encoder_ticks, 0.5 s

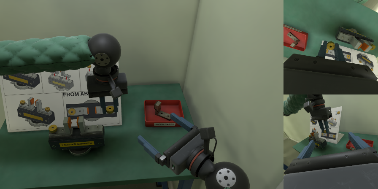R joints -21 15 11 125 90 -52 110, 551 -247 1076, 66 75 -7, 75 -66 4, 110. L joints 58 21 -80 105 60 -95 99, 639 -85 1039, 0 0 -100, -33 94 0, 25. Torso joints 945. Camera 160 -253 1539, 74 10 -66, 15 -99 2
1810,2214,2174,3471,3077,1452,3303,110,2706,2287,1139,3243,2731,964,3179,25,945

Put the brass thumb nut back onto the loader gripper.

1810,2215,2174,3470,3077,1452,3303,110,2620,2318,1228,3311,2682,891,3700,0,944
